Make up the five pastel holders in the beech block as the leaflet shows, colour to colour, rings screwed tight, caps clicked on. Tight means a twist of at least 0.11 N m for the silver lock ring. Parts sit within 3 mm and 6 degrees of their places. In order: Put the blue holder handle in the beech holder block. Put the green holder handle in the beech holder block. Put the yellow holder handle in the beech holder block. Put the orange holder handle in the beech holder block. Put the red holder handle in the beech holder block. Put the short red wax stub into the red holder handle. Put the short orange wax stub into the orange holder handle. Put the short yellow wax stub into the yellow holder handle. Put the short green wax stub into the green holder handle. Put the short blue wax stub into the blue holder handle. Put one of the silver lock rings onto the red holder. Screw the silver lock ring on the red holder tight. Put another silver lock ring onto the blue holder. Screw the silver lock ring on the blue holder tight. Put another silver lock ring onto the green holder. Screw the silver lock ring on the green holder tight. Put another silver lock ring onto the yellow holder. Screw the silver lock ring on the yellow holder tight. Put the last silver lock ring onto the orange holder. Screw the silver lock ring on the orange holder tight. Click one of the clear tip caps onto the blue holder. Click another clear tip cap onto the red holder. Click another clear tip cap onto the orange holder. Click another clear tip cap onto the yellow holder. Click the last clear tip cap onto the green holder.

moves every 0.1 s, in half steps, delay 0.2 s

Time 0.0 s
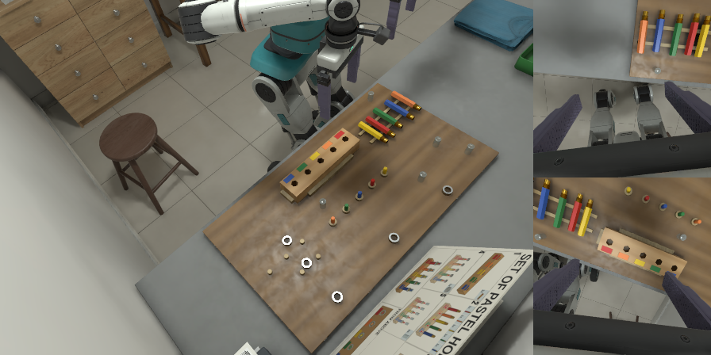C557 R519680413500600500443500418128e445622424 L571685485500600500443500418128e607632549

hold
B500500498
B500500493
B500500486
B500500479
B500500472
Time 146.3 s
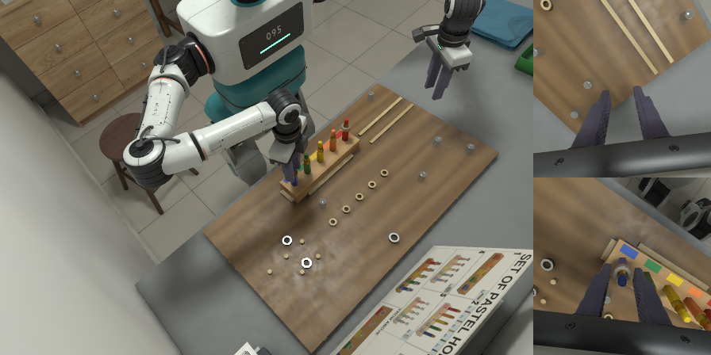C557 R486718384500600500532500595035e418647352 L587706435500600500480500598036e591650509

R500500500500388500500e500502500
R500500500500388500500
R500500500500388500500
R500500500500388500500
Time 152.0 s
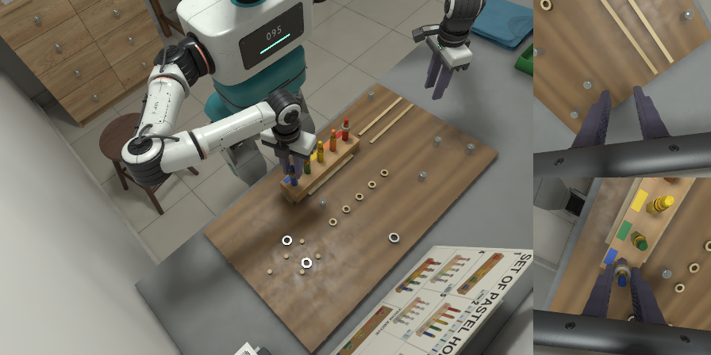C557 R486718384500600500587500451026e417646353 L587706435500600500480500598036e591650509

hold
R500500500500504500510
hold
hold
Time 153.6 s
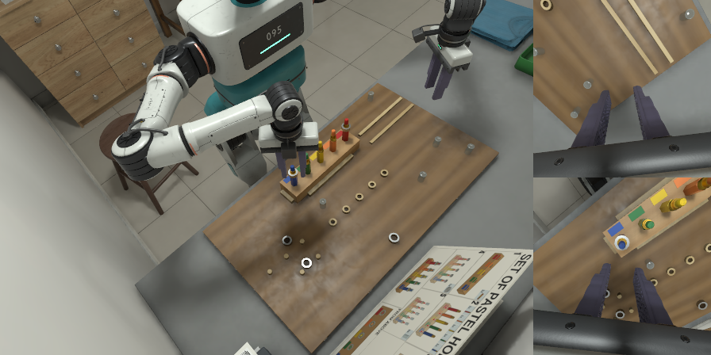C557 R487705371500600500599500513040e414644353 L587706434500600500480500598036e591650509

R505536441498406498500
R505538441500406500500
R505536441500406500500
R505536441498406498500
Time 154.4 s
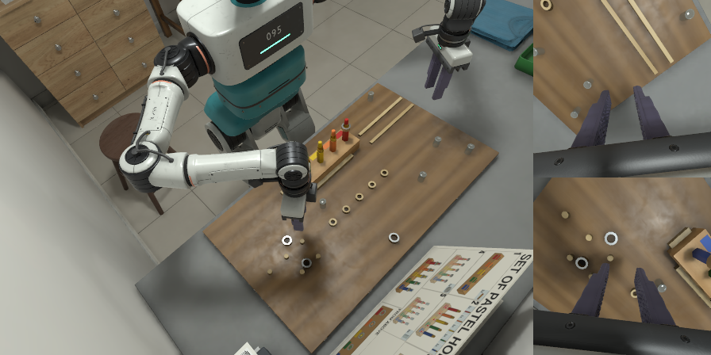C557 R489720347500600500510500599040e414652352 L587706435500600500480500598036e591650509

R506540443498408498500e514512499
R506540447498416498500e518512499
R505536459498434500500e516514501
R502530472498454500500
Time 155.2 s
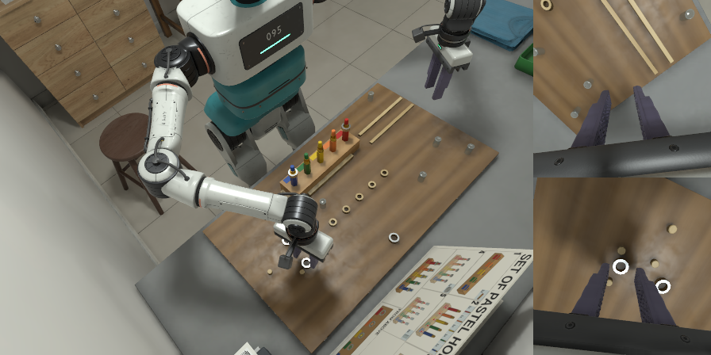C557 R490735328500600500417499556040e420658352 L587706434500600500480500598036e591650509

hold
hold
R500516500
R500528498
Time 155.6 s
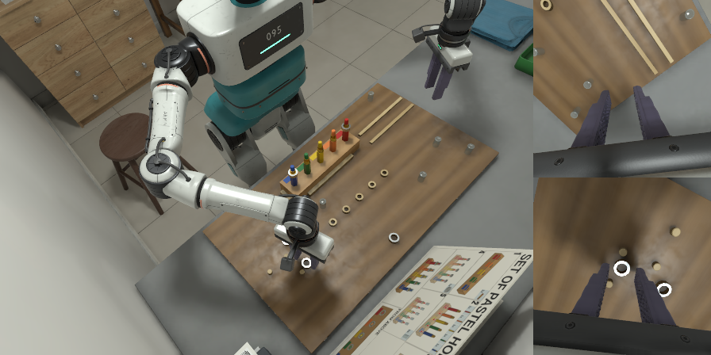C557 R491736327500600500416500555040e420659352 L587706435500600500480500598036e591650509

R500528498
R500518498500500498478
R500510500
hold
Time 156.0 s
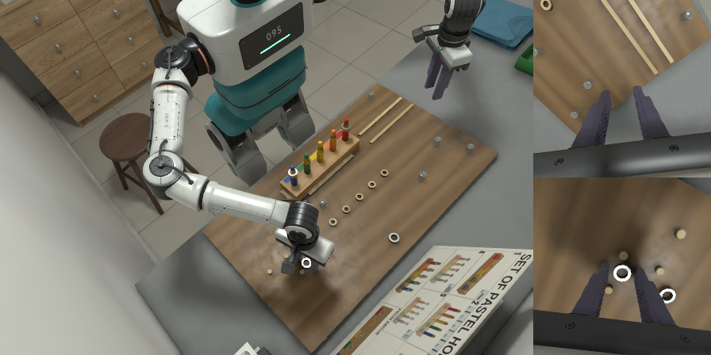C557 R491741327500600500416500555040e421661352 L587706434500600500480500598036e591650509

hold
hold
hold
hold
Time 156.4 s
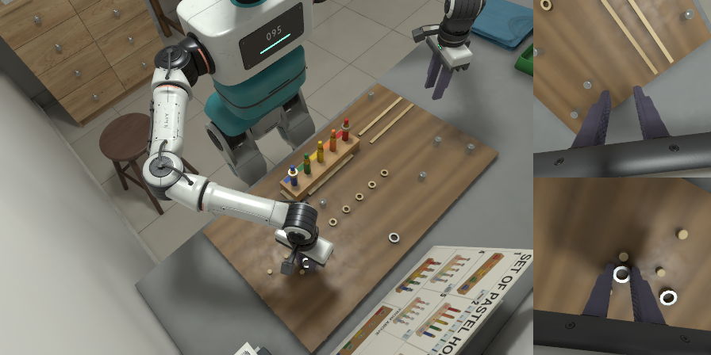C557 R491742327500600500416500555025e421661352 L587706435500600500480500598036e591650509

hold
R501482508500490500504
R502462522498476500500
R504448550498450502500
R508444576500426502500
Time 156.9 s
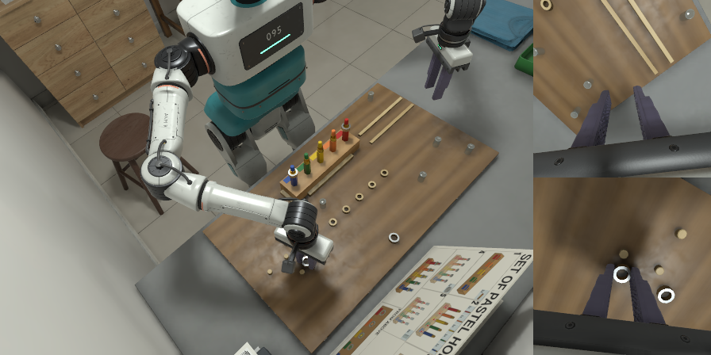C557 R491739328501600500413501550025e420661352 L587706434500600500480500598036e591650509

R509442588502414502500
R507442592502408502500
R507444594502406502500
R509446594502406502500
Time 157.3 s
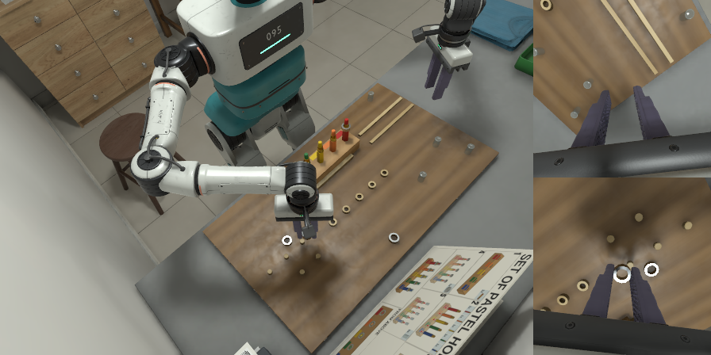C557 R493725347500600499401500487025e417654352 L587706435500600500480500598036e591650509

R509446594502406502500e522470502
R509448594502406502500
R509448594502406500500
R507450594502406500500
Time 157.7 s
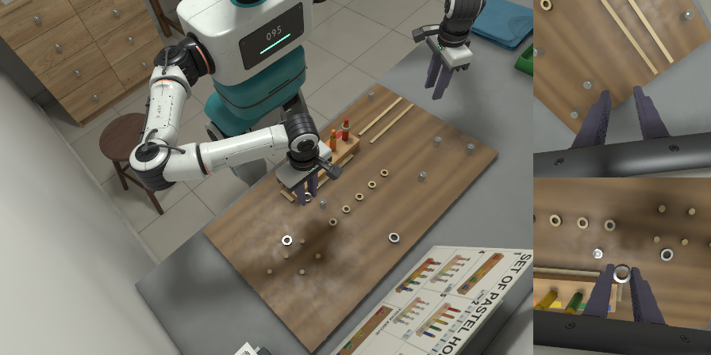C557 R495714365500600499427499431025e420650352 L587706434500600500480500598036e591650509

R507456590500410502500
R509468584500416502500
R507488564502434502500e537490507
R505506544502456500500
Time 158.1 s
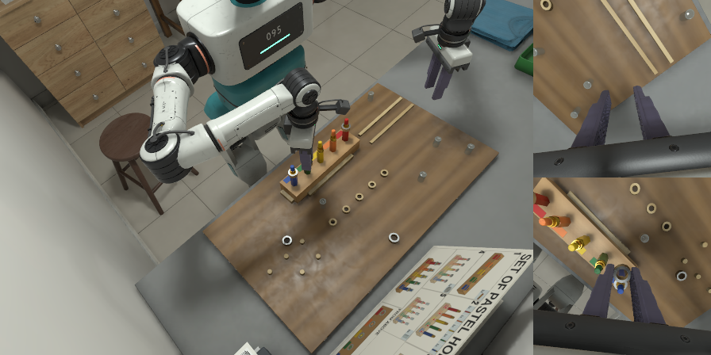C557 R497704387500600499496499400025e430645354 L587706435500600500480500598036e591650509

R502512522502478500500
R501514508500492500500
R500512502
R500508500
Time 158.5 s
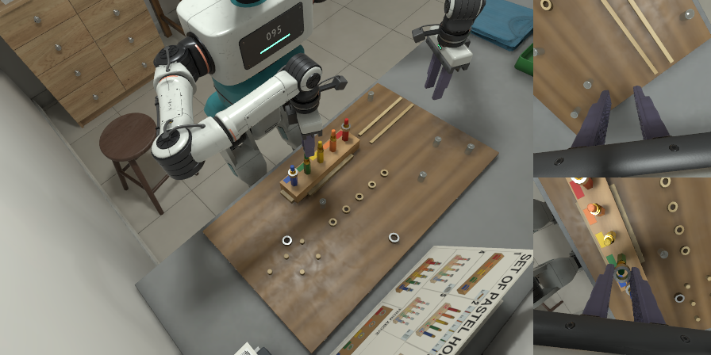C557 R497705393500600500518500402025e433645354 L587706434500600500480500598036e591650509

hold
R500502500
R500502500
hold
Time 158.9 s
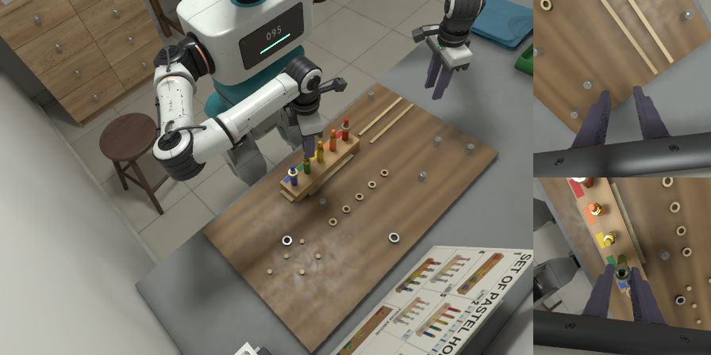C557 R497706393500600500518500402025e434646354 L587706435500600500480500598036e591650509

hold
hold
R498502498499500508500
R494506498497500514500
R494506498497500518500
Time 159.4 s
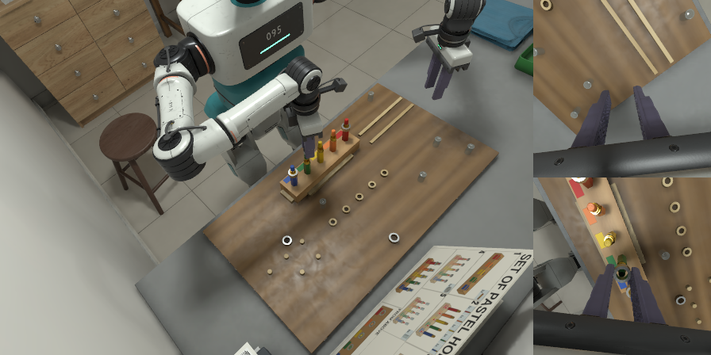C557 R497707393498600499518500402025e435646354 L587706435500600500480500598036e591650509

R494506498497500518500
R496508498
R498510498498500504500
R500512500
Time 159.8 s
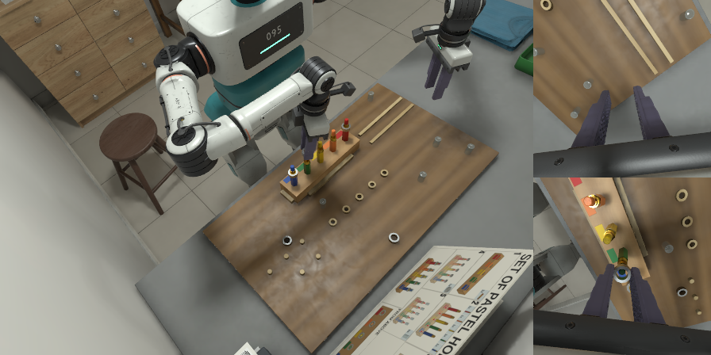C557 R496708393486599498518500402025e441645356 L587706435500600500480500598036e591650509

R500512500
R500512500
R500510500500500502500
R500510500
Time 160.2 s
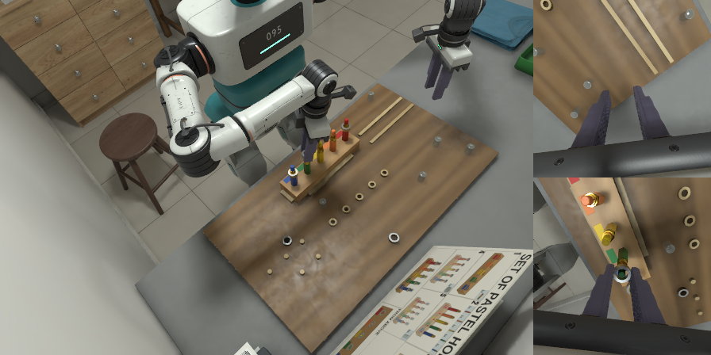C557 R496711393485599497518500402025e441646356 L587706435500600500480500598036e591650509

R500512500
R500512500
R502510500
R502510500
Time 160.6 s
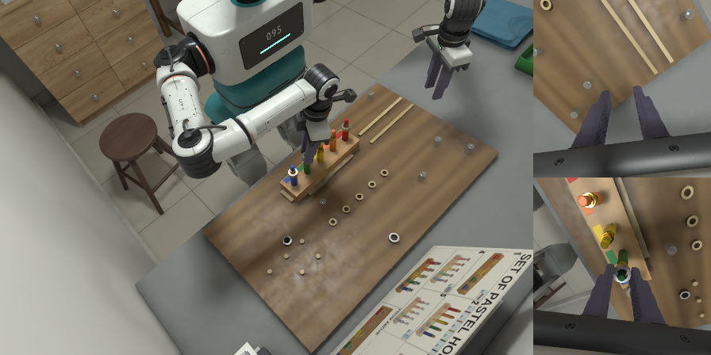C557 R496713393484599497518500402025e442648356 L587706435500600500480500598036e591650509

R502512500
R500512500
R500508500501500492500
R498506500503500484500
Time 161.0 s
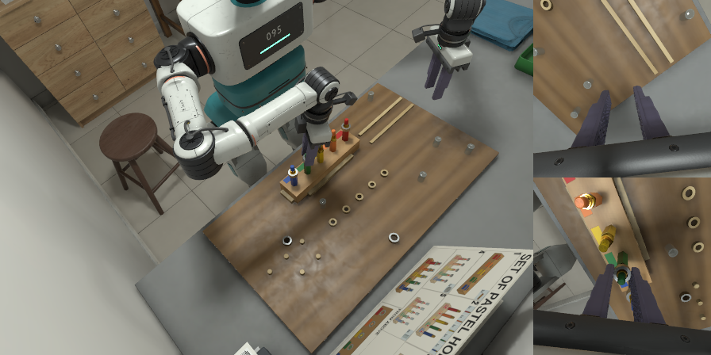C557 R496716393484599497518500402025e442649356 L587706435500600500480500598036e591650509

R498504500504500480500
R498504500505500482500
R500506500503500488500
R500508500
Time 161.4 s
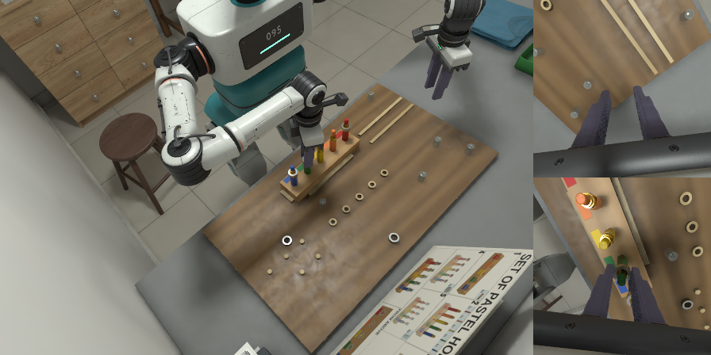C557 R496717393498600500518500402025e433651354 L587706434500600500480500598036e591650509

hold
R500504500
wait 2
R500504500500550500500e502494502
R500504500500600500500
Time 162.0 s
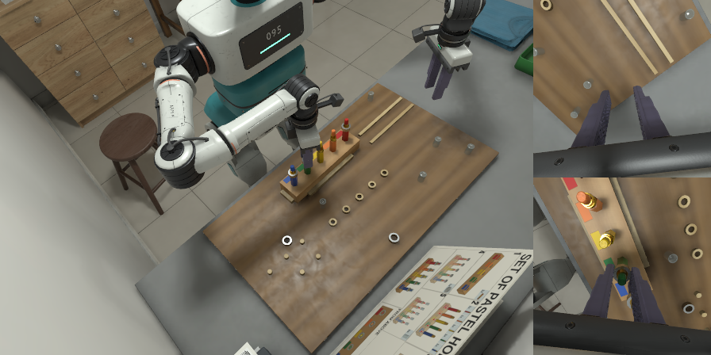C557 R496718393500600500518500402025e432652353 L587706435500600500480500598036e591650509

R500504500500618500500
R500504498500618500500
R500504498500618500500e498490500
R500504498500620500500
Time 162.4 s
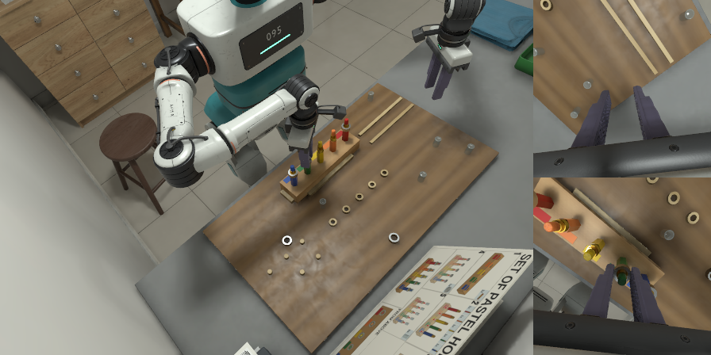C557 R496718393500600500460500408025e432651353 L587706435500600500480500598036e591650509

R500504498500620502500
R498504498500620502500
R498504498500620500500
R498504498500618500500
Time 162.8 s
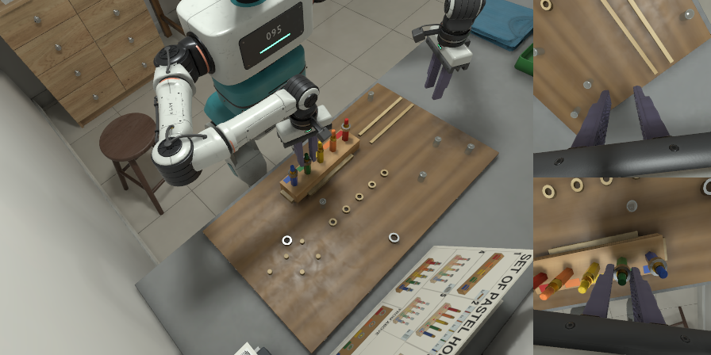C557 R496718393500600501401500484025e431649353 L587706435500600500480500598036e591650509

R498504498500618502500e502490502
R498504498500620502500
R498504500500620502500
R498504500500620502500
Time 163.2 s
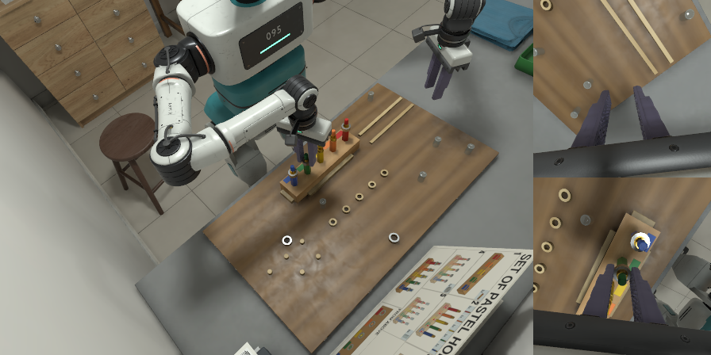C557 R496718393501600501426500567025e431648353 L587706435500600500480500598036e591650509

R498504500500620502500e506490504
R498504500500618502500
R498506500500618502500
R498506500500620502500
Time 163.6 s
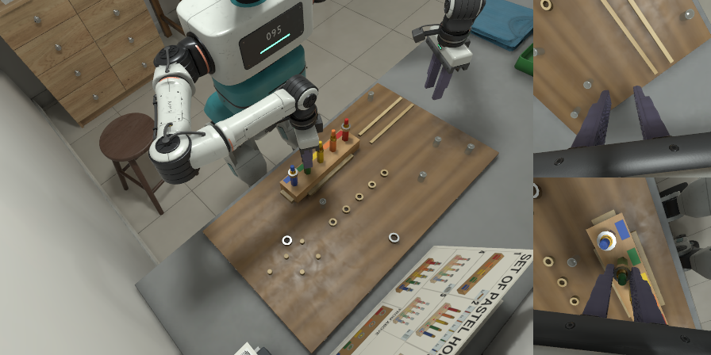C557 R496718393501600500495500600025e431647354 L587706435500600500480500598036e591650509

R498504500500620502500e504492502
R498504500500616502500
R498506500500598502500
R498504500500572500510
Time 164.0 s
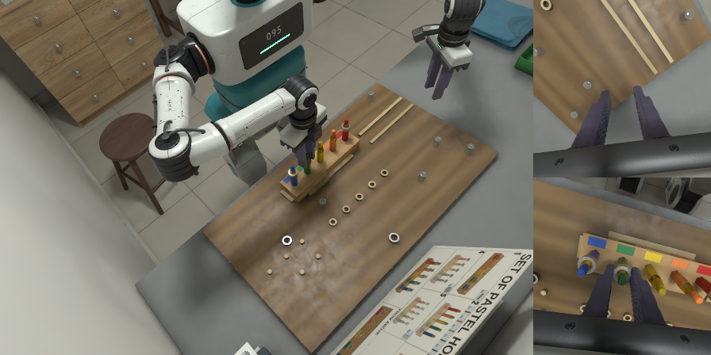C557 R496718393501600500574500567025e431645354 L587706435500600500480500598036e591650509

R498504500500540500509
R500504500500514502500
hold
R500500500500492500500
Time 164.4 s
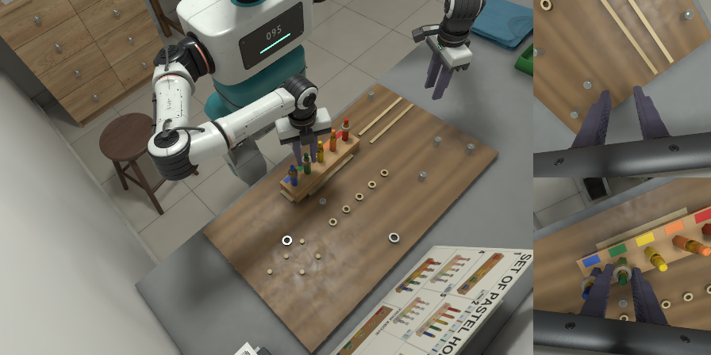C557 R495718393501600500598499518035e431645354 L587706435500600500480500598036e591650509

R500500500500450500500e498496500
R500500500500406500500
R500500500500386500500
R498500500500382500500
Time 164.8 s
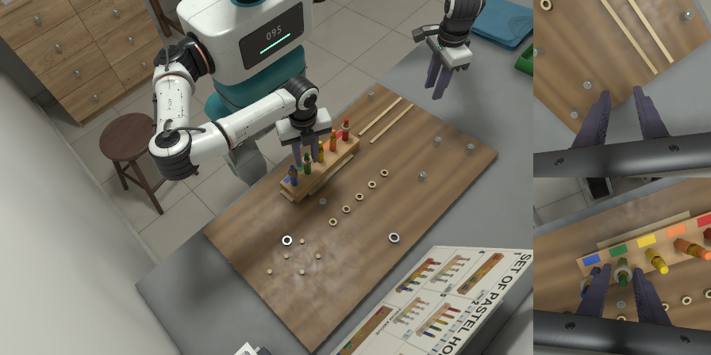C557 R496718393500600500591500542034e431645354 L587706435500600500480500598036e591650509

R500500500500382500500
R500500500500382500500e498504498
R500498498500382500500
R500498498500382500500
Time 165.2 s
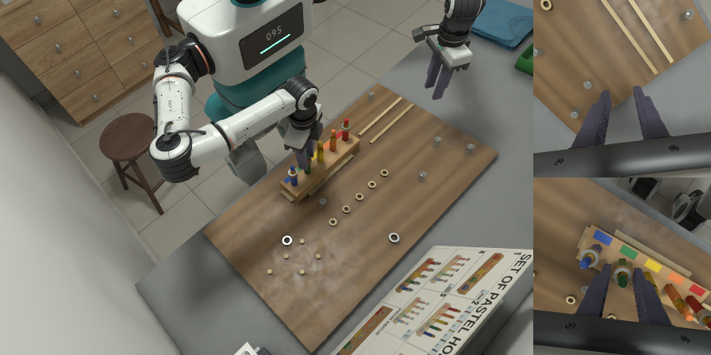C557 R495718393500600500536500593034e431647354 L587706434500600500480500598036e591650509

R500500500500382500500
R500502500500382500500e500504500
R500500500500382500500
R502498500500382500500
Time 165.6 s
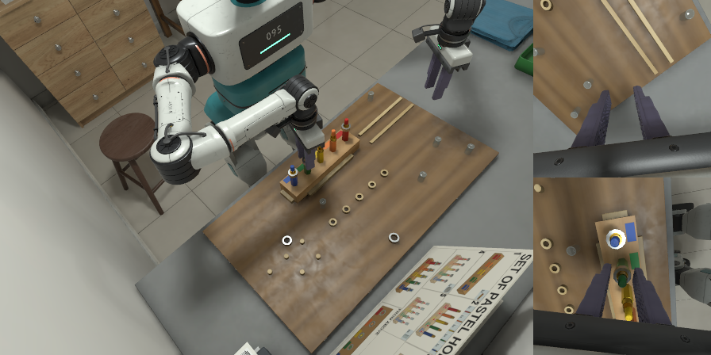C557 R496718392500600500449500586034e431648353 L587706434500600500480500598036e591650509

R500500500500382500500
R500500500500382500500
R500500500500384500500e500498500
R502500500500384500500
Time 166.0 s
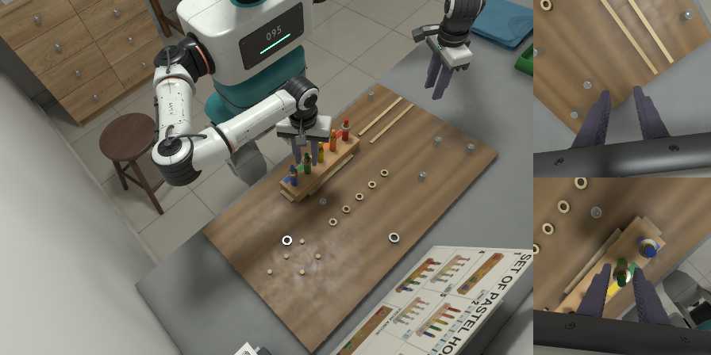C557 R496718392500600500400500503034e431650353 L587706435500600500480500598036e591650509

R500500502500382500500
R500500502500382500500
R500500500500382500500
R500500500498384500500
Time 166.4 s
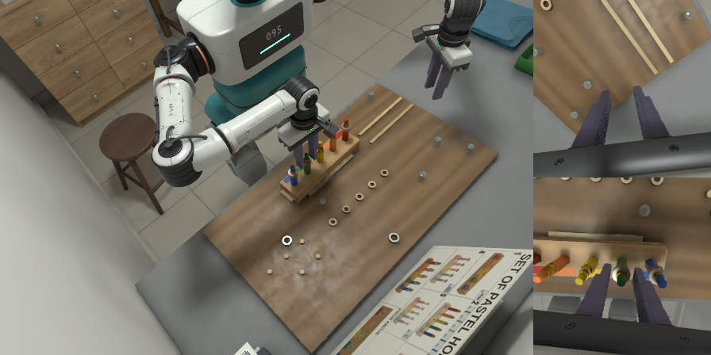C557 R496718393500600501427500432034e431650353 L587706435500600500480500598036e591650509

R500500500498392500500e502500500
R500500500500408500484
R500500500500446500500
R500500500500482500500
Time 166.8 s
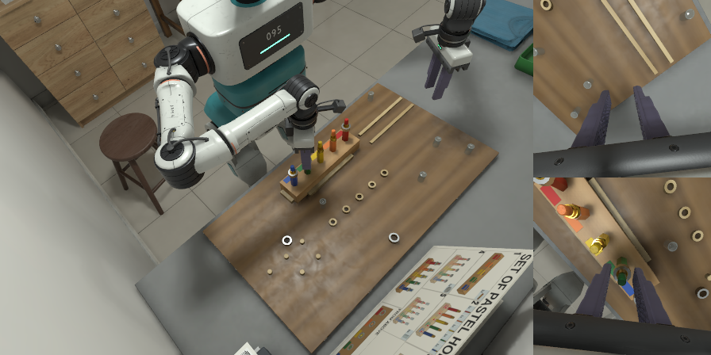C557 R496718393500600500504500400034e432652353 L587706434500600500480500598036e591650509

hold
hold
hold
hold
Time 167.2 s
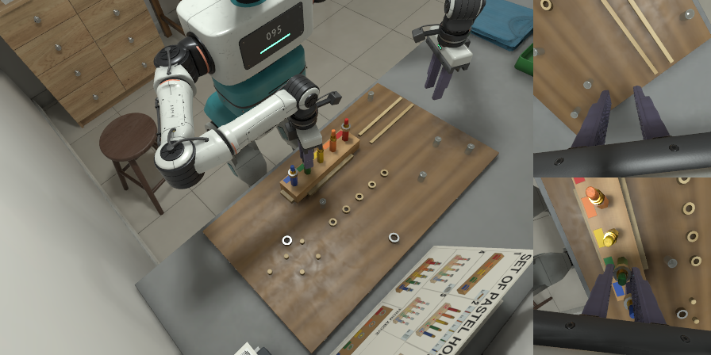C557 R496718393500600500528500404026e432652353 L587706435500600500480500598036e591650509

hold
R500500500500550500500
R500500500500600500500
R500500500500616500500e498490500
R500500500500616500500
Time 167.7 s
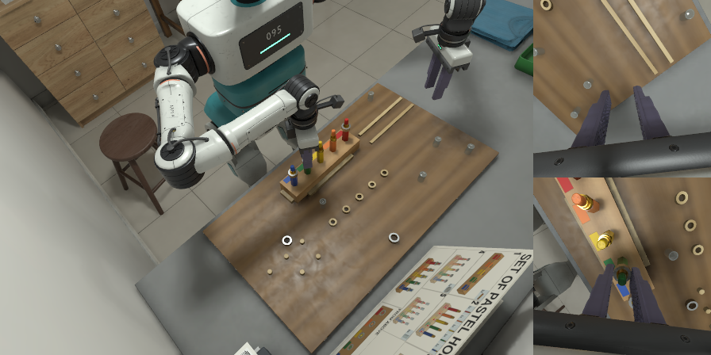C557 R496718393500600500491500400026e432652353 L587706435500600500480500598036e591650509

R500500500500618500500
R500500498500618500500
R500500498500618500500
R500500498500618500500e498490500
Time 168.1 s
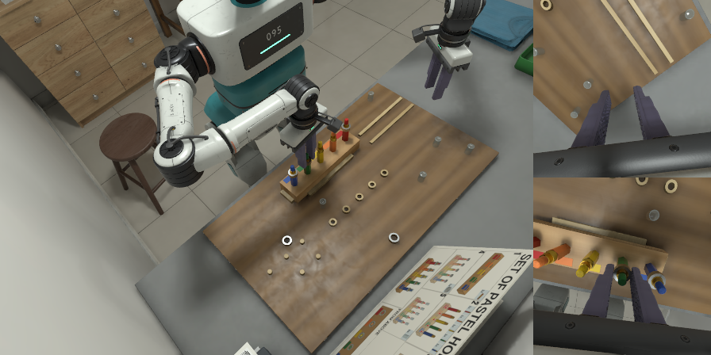C557 R496718393500600500424500435026e432650353 L587706435500600500480500598036e591650509

R500500498500618500500
R500500498498618500500
R500500500498618500500
R500500500500618500500e500488502
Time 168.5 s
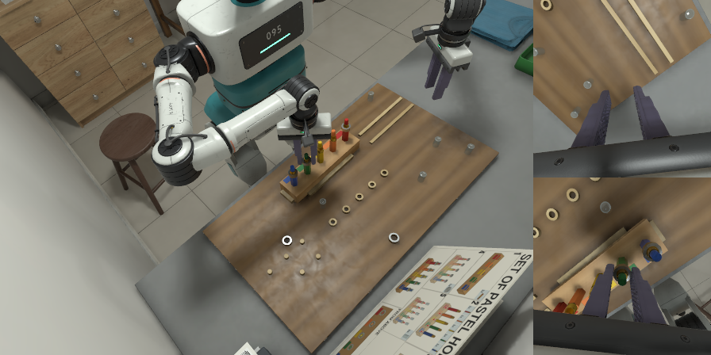C557 R496718393500600501402500519026e431649353 L587706435500600500480500598036e591650509

R498500500500618500500
R498500500500618500500
R498500500500618500500
R498500500500618502500
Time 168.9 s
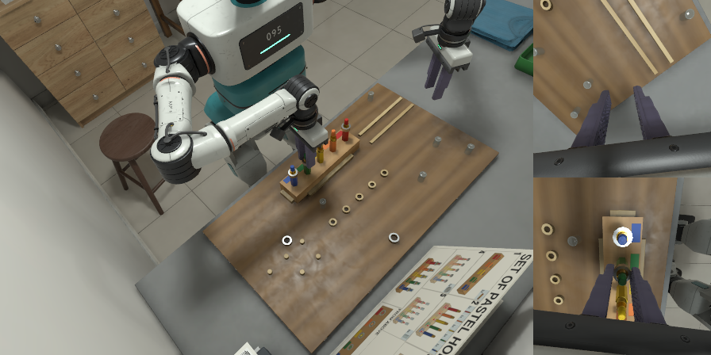C557 R496718393500600500453500588026e431647354 L587706435500600500480500598036e591650509

R498500500500618502500
R500500500500618500500e504486504
R500500500500618500500
R500500500500614500500
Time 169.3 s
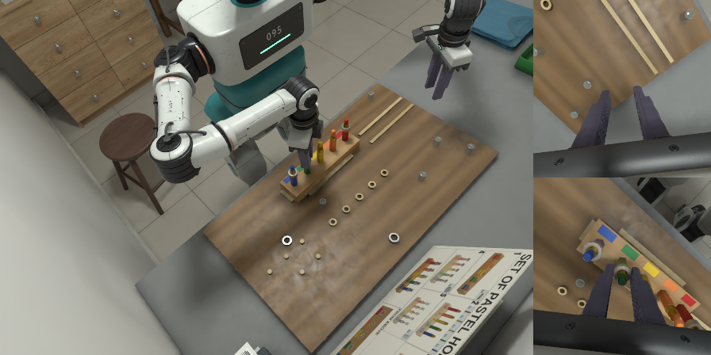C557 R496718393500600500540500592026e431647354 L587706434500600500480500598036e591650509

R500500500500596502500
R500500500500572502510
R498500500500540500508
hold
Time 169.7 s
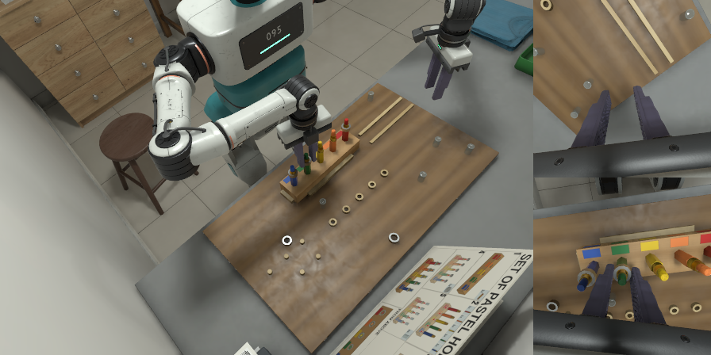C557 R496718393500600500593500538026e431645354 L587706434500600500480500598036e591650509

hold
R502500500500492500500
R502500500500450500500
R500500500500406500500e500500500
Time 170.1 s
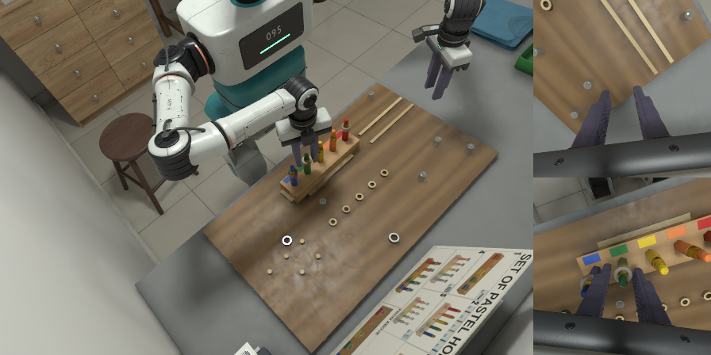C557 R496718393500600500596500529034e431645354 L587706435500600500480500598036e591650509

R500500500500386500500
R500500500500382500500
R500500500500382500500
R500500500500382500500
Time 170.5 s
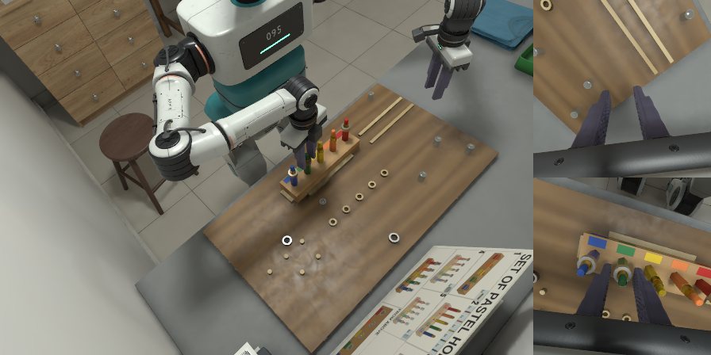C557 R496718393500600500556500583034e431645354 L587706435500600500480500598036e591650509

R500500500500382500500
R500500500500382500500e500500500
R500500500500382500500
R500500500500382500500
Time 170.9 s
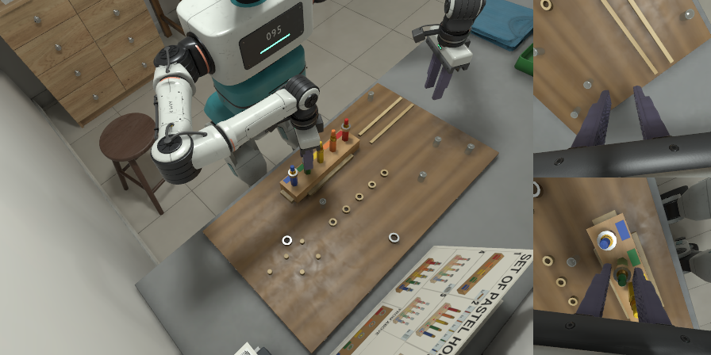C557 R496718393500600500471500596034e432648354 L587706435500600500480500598036e591650509

R500500500500382500500
R500500500500382500500
R500500500500382500500e500500500
R500500500500384500500
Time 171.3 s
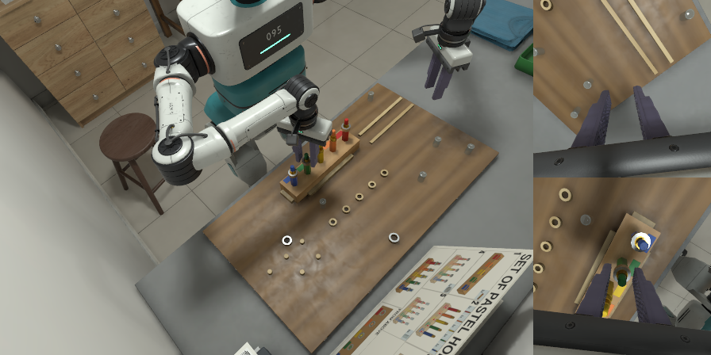C557 R496718393500600500407500537034e432649353 L587706435500600500480500598036e591650509

R500500500500384500500
R500500500500382500500
R500500500500382500500
R500500500500382500500
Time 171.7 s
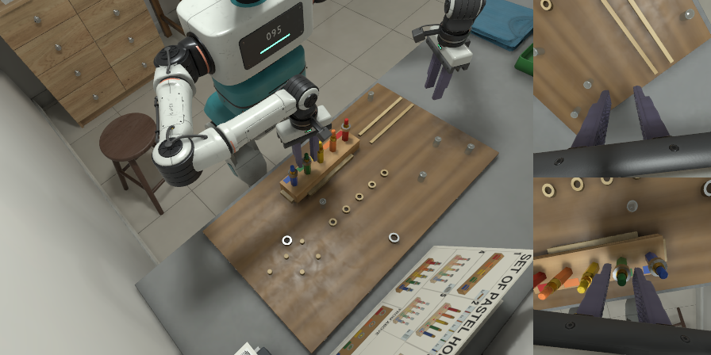C557 R496718393500600500413500451034e431650353 L587706434500600500480500598036e591650509

R500500500500382500500e500498500
R500500500500384500500
R500500500498392500500
R500502500498408500484
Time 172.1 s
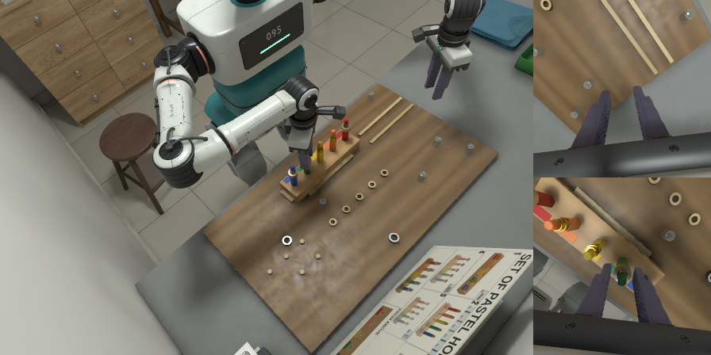C557 R496718393500600501494501400034e431651353 L587706435500600500480500598036e591650509

R500500500500446500500
R500500500500482500500
hold
hold
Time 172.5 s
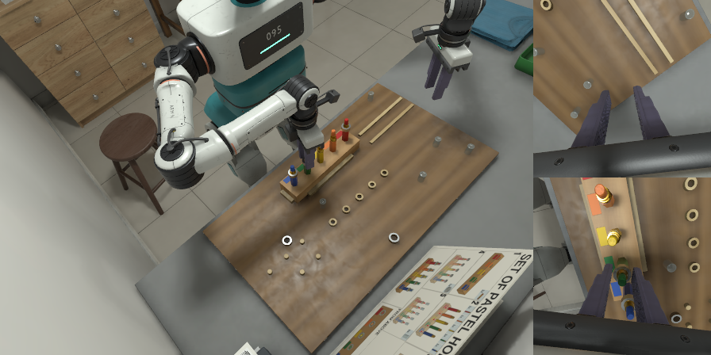C557 R496718393500600500537500407026e432652353 L587706435500600500480500598036e591650509

hold
R500500500500550500500
R500500500500600500500
R500500500500616500500e502492502
R500500500500618500500
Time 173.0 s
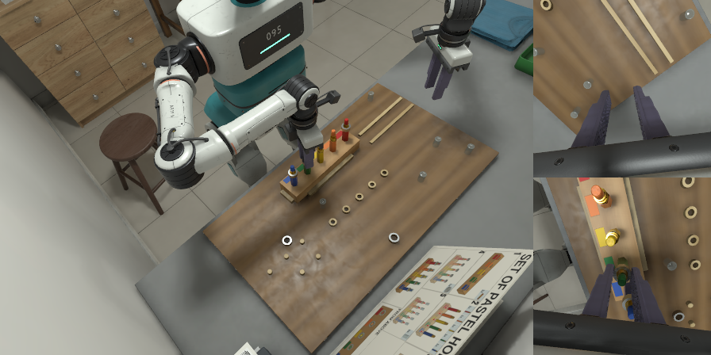C557 R496718393500600500512500401026e432652353 L587706435500600500480500598036e591650509

R500500500500618500500
R500500500500618500500
R500500500500618500500e502490502
R500500500500618500500
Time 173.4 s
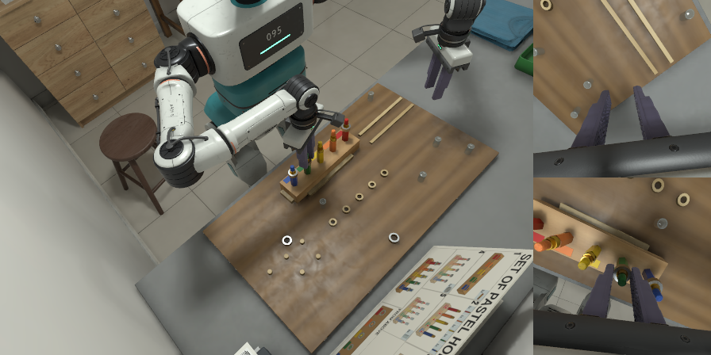C557 R496718393500600500439500421026e432651353 L587706435500600500480500598036e591650509

R500500500500618500500
R500500500500618500500
R500500500500618500500
R498500500500618500500e498490500
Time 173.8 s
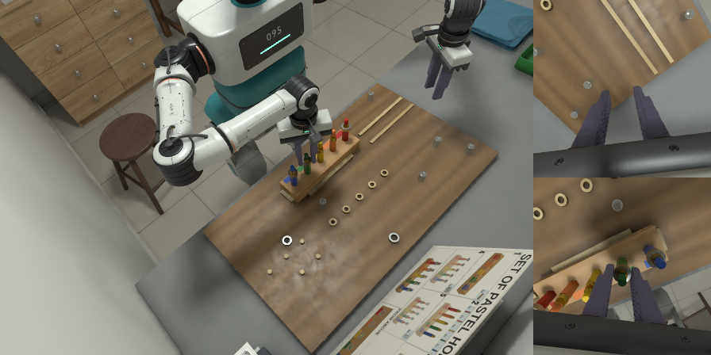C557 R496718393500600500400500498026e432649353 L587706435500600500480500598036e591650509

R498500500500618500500
R498500500500618500500
R500500500500618500500
R500500500500618500500e502490502
